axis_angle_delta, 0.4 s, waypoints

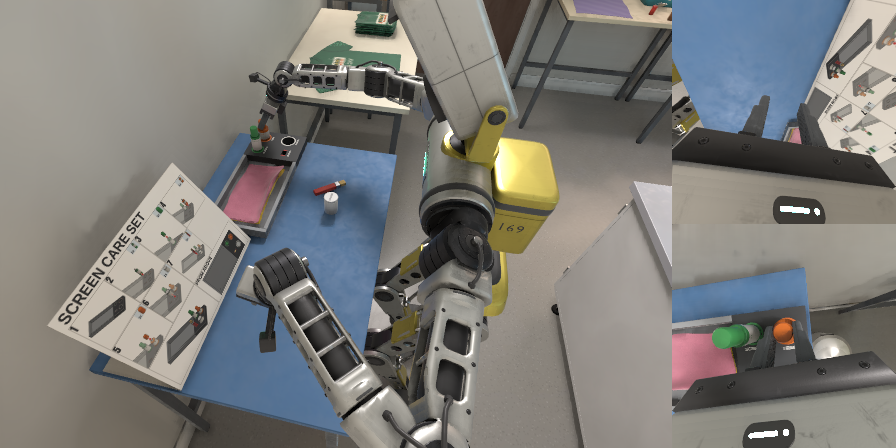R 648 -406 93, 47 4 -88, 10 -100 0, 24. L 362 297 208, 29 -20 -93, 95 0 30, 40. Base. Camera 168 583 839, 14 -62 -77, -98 -22 0

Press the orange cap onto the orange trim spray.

right position: -0.1 0.0 -0.1; rotation: -0.22 0.97 0.10 0.5; gripper: 4.4
left position: 0.0 -0.1 0.1; rotation: 0.07 -0.95 0.31 0.5; gripper: 4.1
base: 0.0 0.0 0.0
